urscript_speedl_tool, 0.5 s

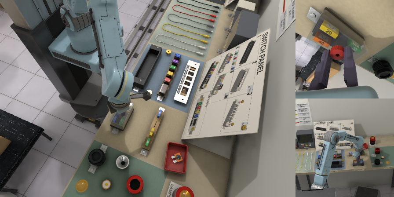R -66 640 291, 0 100 0, 49 0 -87, 23. Camera 715, 4 88 48, 100 -4 0

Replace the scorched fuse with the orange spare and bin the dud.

speedl(in_tool([-0.019, -0.012, 0.002, 0.02, -0.01, 2.11]), a=5)
rq_move(207)
